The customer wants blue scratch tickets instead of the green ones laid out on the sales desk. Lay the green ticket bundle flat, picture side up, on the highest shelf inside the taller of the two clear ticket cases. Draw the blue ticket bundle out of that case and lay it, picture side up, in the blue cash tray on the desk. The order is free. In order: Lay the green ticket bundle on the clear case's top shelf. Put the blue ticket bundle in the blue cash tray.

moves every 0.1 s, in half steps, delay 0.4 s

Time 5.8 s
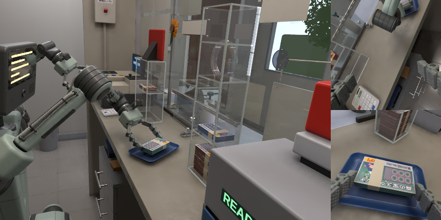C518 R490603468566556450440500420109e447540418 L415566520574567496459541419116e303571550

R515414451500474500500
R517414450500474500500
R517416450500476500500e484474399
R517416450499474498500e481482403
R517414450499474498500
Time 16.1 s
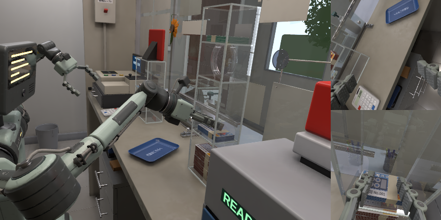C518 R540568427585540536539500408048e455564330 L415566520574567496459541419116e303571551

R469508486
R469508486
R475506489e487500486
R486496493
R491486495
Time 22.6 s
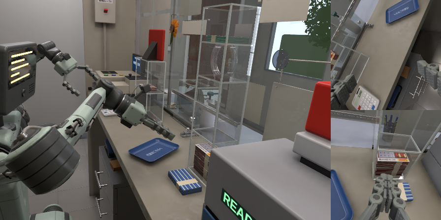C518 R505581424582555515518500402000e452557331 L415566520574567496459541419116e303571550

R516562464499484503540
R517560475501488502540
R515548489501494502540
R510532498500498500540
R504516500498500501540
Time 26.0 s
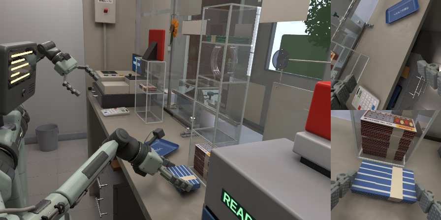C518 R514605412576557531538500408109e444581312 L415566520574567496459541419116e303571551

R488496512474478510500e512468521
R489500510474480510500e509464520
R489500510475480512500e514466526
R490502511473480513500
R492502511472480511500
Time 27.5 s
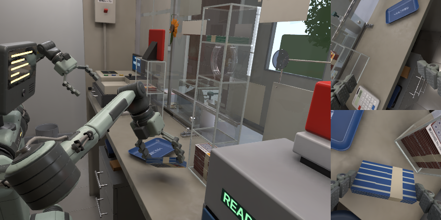C518 R503598419541591509583466456109e454558333 L415566520574567496459541419116e303571550

R491500509474480510500
R491500509472480511500
R491500509472478511500
R489500510474478510500
R491500509474480510500
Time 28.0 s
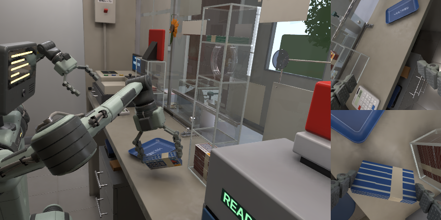C518 R500598421532594494592467479109e457552343 L415566520574567496459541419116e303571550

R492500511474480510500
R490500511474480510500e498476552
R489498510474480510500e489464552
R491496509474480510500e485464553
R492498511474480510500e486470555
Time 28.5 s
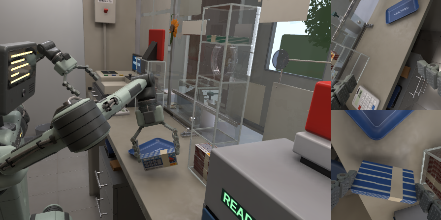C518 R498599424525593474597477509109e461548359 L415566520574567496459541419116e303571550

R492500511474480510500e491482553
R491502509476480509500e500492547
R494516507481484507500
R495530504486490504500
R496536502493494503500
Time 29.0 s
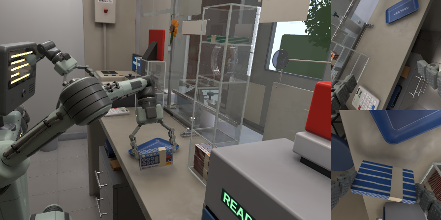C518 R495598427522586455595492532109e458540373 L415566520574567496459541419116e303571550

R498528501
R500516500
hold
hold
R500500500500500500510
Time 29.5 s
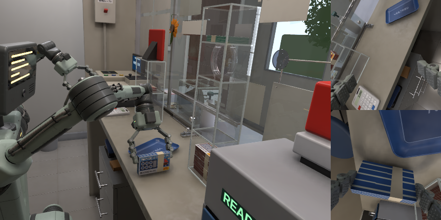C518 R494605428523582448591500541109e460542379 L415566520574567496459541419116e303571550

hold
hold
hold
hold
hold
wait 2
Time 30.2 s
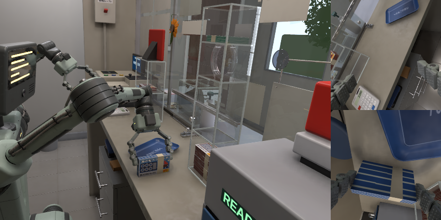C518 R494606428523582448591500541116e460542379 L415566520574567496459541419116e303571550

R497484508
R494466516e480474518
R489454523e466462527
R489450523503502501500e473470522
R493462514512510501500
R501476502521518501500
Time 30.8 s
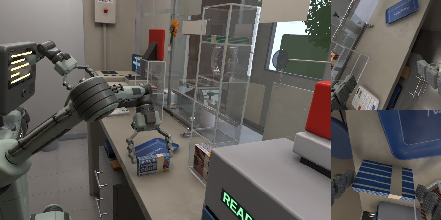C518 R494603429523582448591500541116e460542379 L415566520574567496459541419116e303571550

R504488494524522504500
R505492491526524503500
R504496489526524503500
R504496489526524503500
R504496489526524503500
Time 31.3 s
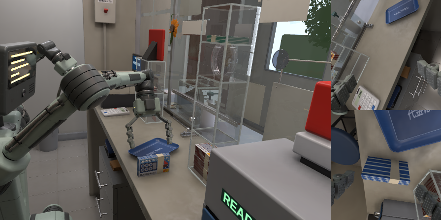C518 R492593432516589457596497529116e455536379 L415566520574567496459541419116e303571550

R504496489526524503500
R506496489524522504500
R507496490526522503500
R507494490529520504500
R504494489529522504500
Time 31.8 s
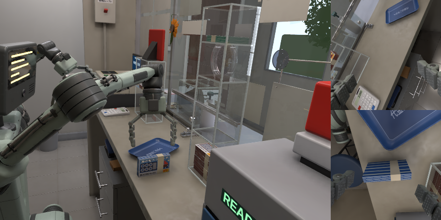C518 R493592429506597477600496506116e456539366 L415566520574567496459541419116e303571551

R503496492519538502500
R501498497504556500500
R500500500498574501500
R500500500500590500500
R500500500500600500500e481476507
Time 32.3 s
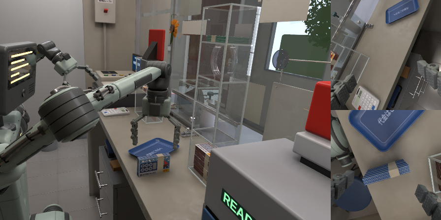C518 R495591427500600501598500480116e455543353 L415566519574567496459541419116e303571551

R500500500499604498500
R500500500499606498500e498498501
R500500500500606500500
R502502499500606500500e504504500
R500500500500604500500
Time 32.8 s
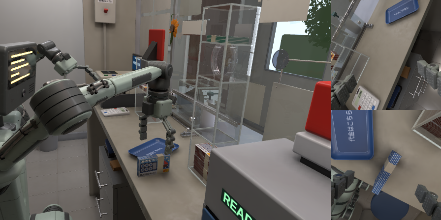C518 R495591427500600500548500413116e451538354 L415566520574567496459541419116e303571550

R500500500500590500500e500500500
R500500500501572502500e505506497
R502502495510546511500
R506502489519524518500
R505502487522518519500
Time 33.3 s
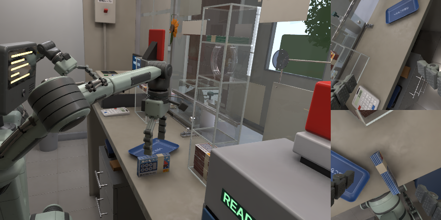C518 R495591427500600500456500410116e452538354 L415566520574567496459541419116e303571550

R504502489520520515500
R503502492518522516500
R505502491518522516500
R506502489518522516500e504532465
R504502489518524516500e505540464
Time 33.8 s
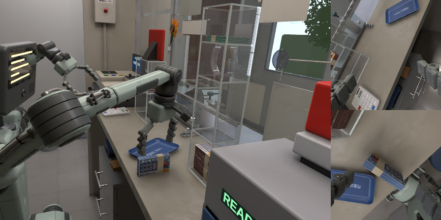C518 R496591425489598516430504428116e453544347 L415566520574567496459541419116e303571551

R505502491518524516500e504538465
R505502491518522516500
R504500489516520515500
R505506491515518513500
R502514495511512508500
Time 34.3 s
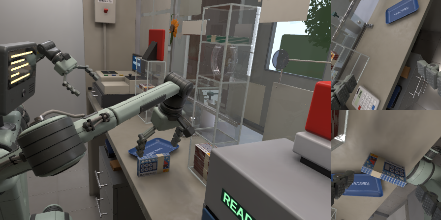C518 R497592422480591536416503446116e454553337 L415566520574567496459541419116e303571550

R501520497504508505500
R500512500
R500504500
R500500500502500499500
hold
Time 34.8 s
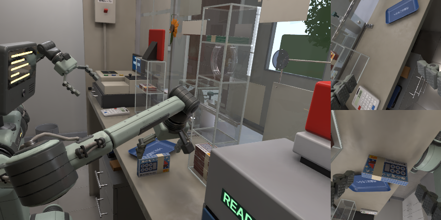C518 R498595420478584549409500459116e453559330 L415566520574567496459541419116e303571550

hold
R496510506
R492520512
R492524517
R492524517
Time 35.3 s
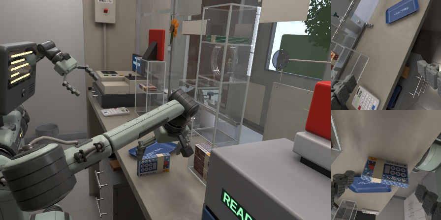C518 R498595420478584550408500460116e453560330 L415566520574567496459541419116e303571550

R490524516
R492520512
R494510507
R499502503
hold
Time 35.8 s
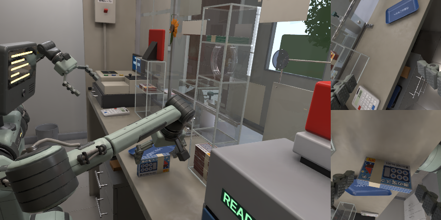C518 R495601424478584550408500460116e454561330 L415566520574567496459541419116e303571550

hold
R500500500500498500460
R500500500500498500460
R500500500500500500460
hold
hold
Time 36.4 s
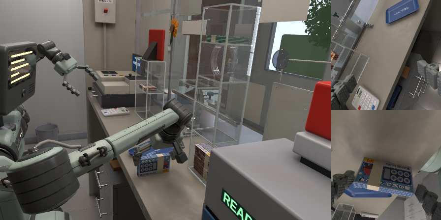C518 R495603425478584550409500459116e454561330 L415566520574567496459541419116e303571550

R500500500500500500460
R500498500500500500490
R500480500498500501490
R499460503497500499490
R499446512492498493500
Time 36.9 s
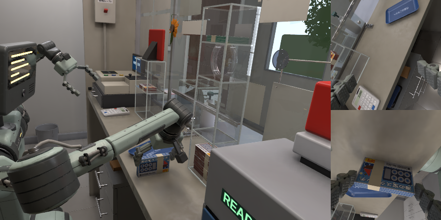C518 R495602425478584550409501459109e454561330 L415566520574567496459541419116e303571550

R497446521482494486500e498446543
R496468529476492482500e498442554
R495492533475492479500
R495506533474492477500
R495508533472490478500
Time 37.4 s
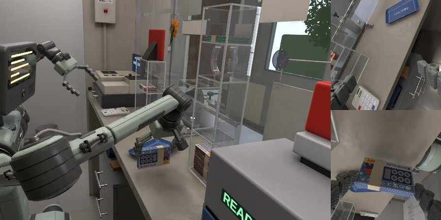C518 R495592427481588543410502457109e454554336 L415566519574567496459541419116e303571550

R495506533472490478500
R495506533474492477500
R495506531474492477500
R495506531472492478500
R495506533472492478500
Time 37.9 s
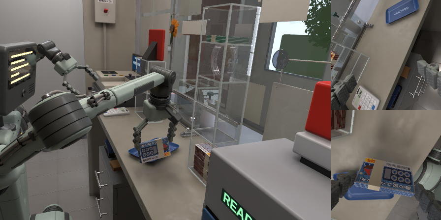C518 R493592436498598518415508448109e454542352 L415566520574567496459541419116e303571550

R495504533472490478500
R495504533475490479500
R495506533475492479500
R495506533472492478500
R495504533472490478500e473480579
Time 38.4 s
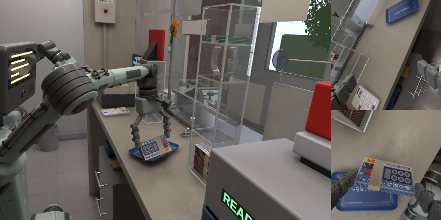C518 R492594445517598494420510440109e452534367 L415566520574567496459541419116e303571550

R495504533474490477500
R495504533474492477500
R495504533472492478500
R495504533473490480500
R495504533474490477500
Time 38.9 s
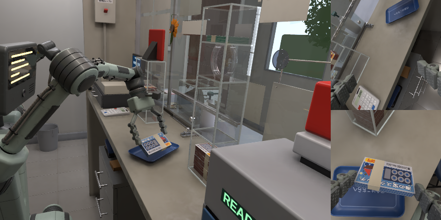C518 R491595454538588472428509431109e446528388 L415566520574567496459541419116e303571550

R495506533474490477500
R495516531475492479500
R496526529478492481500e489528562
R497534517486494489500e512530536
R499534507494498496500e517524517
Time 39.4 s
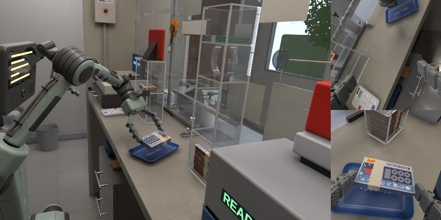C518 R490597464559566454436503423109e437529414 L415566520574567496459541419116e303571550

R500522500
hold
hold
hold
R501512502
